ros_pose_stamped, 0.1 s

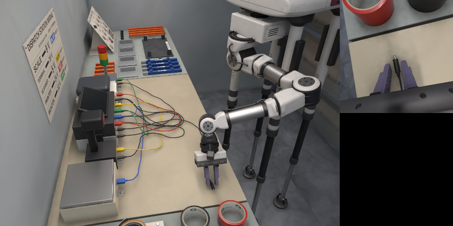R 616 325 844, 14 41 -90, 94 -34 0, 22. Base. Camera 1072 865 1649, -38 -72 -57, -88 48 -2
pose: {position: {x: 0.6159, y: 0.3245, z: 0.8441}, orientation: {x: -0.798, y: -0.560, z: -0.181, w: 0.130}}
gripper: {position: 0.0216}
base: {forward: 0.0000, left: 0.0000, turn_left: 0.000}

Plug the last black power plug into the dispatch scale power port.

pose: {position: {x: 0.6165, y: 0.3240, z: 0.8342}, orientation: {x: -0.799, y: -0.559, z: -0.181, w: 0.129}}
base: {forward: 0.0002, left: 0.0000, turn_left: 0.000}
